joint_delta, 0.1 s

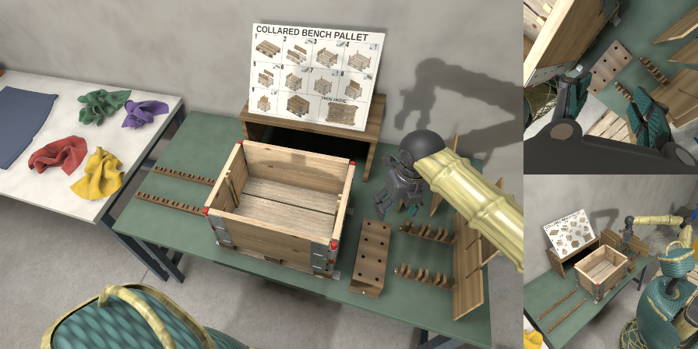R joints 140 52 56 111 -60 -88 18, 641 -270 305, -1 1 -100, 52 -86 -1, 70. Torso joints 460. Base. Camera 136 -205 1062, 51 33 -79, 41 -90 -11

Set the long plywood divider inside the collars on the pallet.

R506524475464481482523500 B500500500
